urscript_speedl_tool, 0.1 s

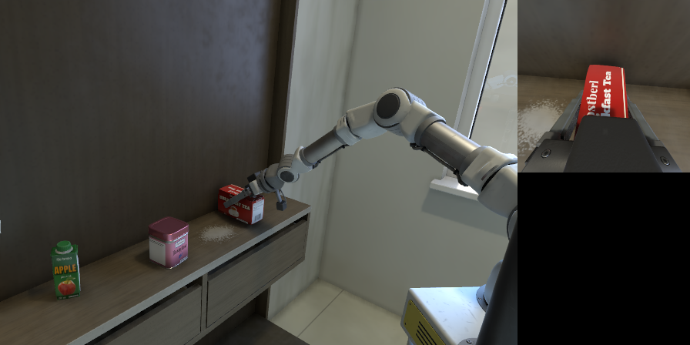R -37 490 1114, -60 65 47, 61 0 79, 65. Camera 543, 2 33 94, 100 -7 0

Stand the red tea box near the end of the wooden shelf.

speedl(in_tool([-0.029, -0.001, 0.026, 0.00, 0.00, 0.00]), a=5)
rq_move(64)
